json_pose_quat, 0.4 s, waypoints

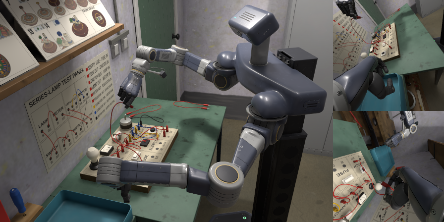R 546 -117 294, 48 -9 -87, 18 98 0, 0, tips 18 37 105, 19 57 107, 6 45 62, -10 42 56, -22 42 51. L 554 259 159, 0 0 -100, 8 100 0, 10, tips 18 -30 106, 18 -65 108, 6 -44 75, -10 -40 66, -21 -39 59. Base. Camera 475 968 874, -8 -86 -50, -99 12 -5
{"right": {"position": [0.546, -0.117, 0.294], "rotation": [0.253, 0.087, 0.963, -0.024], "gripper": 0.000, "thumb": [0.018, 0.037, 0.105], "index": [0.019, 0.057, 0.107], "middle": [0.006, 0.045, 0.062], "ring": [-0.010, 0.042, 0.056], "little": [-0.022, 0.042, 0.051]}, "left": {"position": [0.554, 0.259, 0.159], "rotation": [0.001, -0.041, -0.999, 0.001], "gripper": 0.010, "thumb": [0.018, -0.030, 0.106], "index": [0.018, -0.065, 0.108], "middle": [0.006, -0.044, 0.075], "ring": [-0.010, -0.040, 0.066], "little": [-0.021, -0.039, 0.059]}, "base": [0.000, 0.000, 0.000]}

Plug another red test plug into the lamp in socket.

{"right": {"position": [0.596, -0.093, 0.226], "rotation": [0.325, 0.297, 0.890, -0.115], "thumb": [0.019, 0.049, 0.099], "index": [0.022, 0.044, 0.099], "ring": [-0.010, 0.043, 0.056], "little": [-0.021, 0.042, 0.051]}, "left": {"middle": [0.006, -0.043, 0.075]}}
